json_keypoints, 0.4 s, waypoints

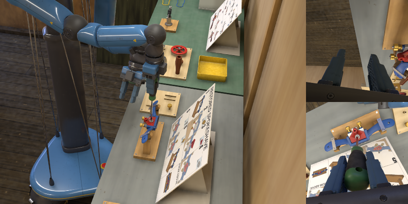R 469 305 289, 1 0 -100, -81 59 0, 34. L 366 230 166, 37 -34 -87, 67 74 0, 42. Base. Camera 1532 4 1157, -73 21 -65, 24 97 4
{"right": {"points": [468.5, 305.1, 408.8, 490.8, 289.6, 288.9, 447.6, 321.2, 288.7]}, "left": {"points": [321.8, 270.5, 269.5, 387.0, 253.0, 165.6, 345.7, 207.1, 165.8]}, "base": [0.0, 0.0, 0.000]}

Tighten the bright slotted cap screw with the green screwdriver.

{"right": {"points": [468.3, 307.9, 408.4, 468.5, 296.8, 288.5, 468.8, 316.9, 288.3]}, "left": {"points": [321.9, 270.3, 269.6, 387.0, 252.8, 165.6, 345.7, 206.9, 165.8]}}
